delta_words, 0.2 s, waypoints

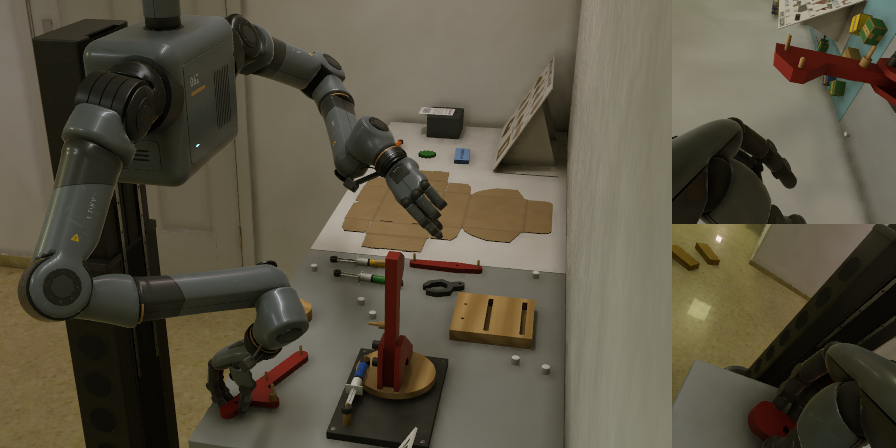R -190 887 1237, 0 100 0, -83 0 56, 22, tips 17 28 123, 25 66 124, 6 66 125, -13 40 60. L 177 645 1433, 67 72 -16, -2 23 97, 13, tips 17 -26 123, 25 -67 125, 6 -44 75, -13 -40 67. Base. Camera 907, -1 41 91, 100 1 0

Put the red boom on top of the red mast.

R right 24 up 53 away 22 tipnear 4 ccw 2 tipright 12 close 15t504530488i499484495m500483493r500501497 L left 17 up 24 near 19 tipaway 10 ccw 7 tipleft 16t500500500i500500500m500500499r500500500 B500500500
